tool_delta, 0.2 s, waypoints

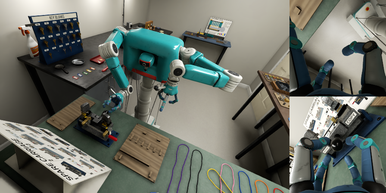R -140 587 564, -42 0 -91, 14 99 -6, 46, tips 0 -29 123, 29 0 123, 0 30 123, -30 0 123. L 193 491 564, 0 100 -1, -90 0 44, 27, tips 0 20 111, 95 0 110, 0 -20 111, -96 0 109. Base. Camera 661, 9 64 76, 99 -14 0

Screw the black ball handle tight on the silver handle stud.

R521484484500500500499t500501500i500500500m500500500r501500500 L500500500500500500499t500500500i502500499m500500500r500500501 B500500500
